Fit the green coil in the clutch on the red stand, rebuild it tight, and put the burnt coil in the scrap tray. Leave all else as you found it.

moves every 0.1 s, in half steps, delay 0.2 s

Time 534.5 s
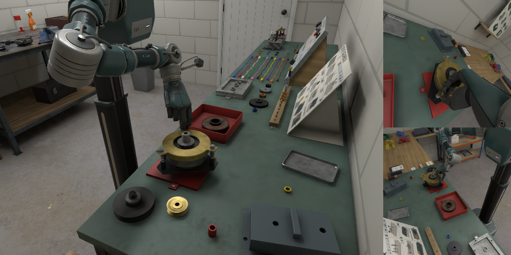C530 R488605432500600500521500402004t513537624i524557625m506555625r490543556l478542551e433538391

R504498503499520498500t500499500i500502500m500502500
R501496502t501498500i500503500m500502500
Rt501497500i500504500m500504500
R502494504500486500500t502494499i500506500m500508500r500500503l501500501
R500496504500468500500t502495500i500504501m501508500r500499504l501498505
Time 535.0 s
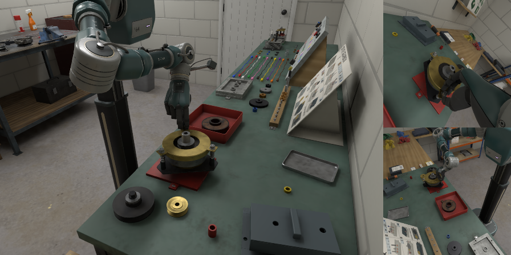C530 R489604432500600500492500400011t512533625i524560625m505558625r490542556l478541551e441543395

R497498504500438500500t502497500i500502500m501505500r500499507l501499504e456466479
R496498502500404500500m501501500
R496498502500380500500t501500500m500499500r500500502l500500502
R496498502500372500500r500500502e362434478
R496498502500376500500r500500502l500500502
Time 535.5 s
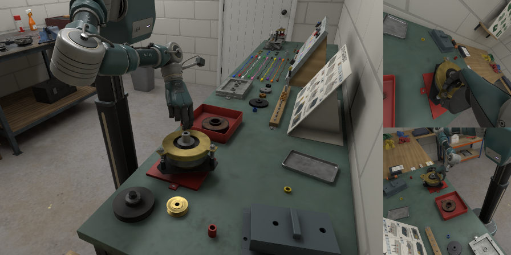C530 R489604432499600500541500409021t514528624i524564625m506566625r490541563l478540555e434537391

R499498503501382497500
R499498503501392497500r500500502l501500502
R499498503502410499500
R501498502502426499500
R501498502502434499500l500500501
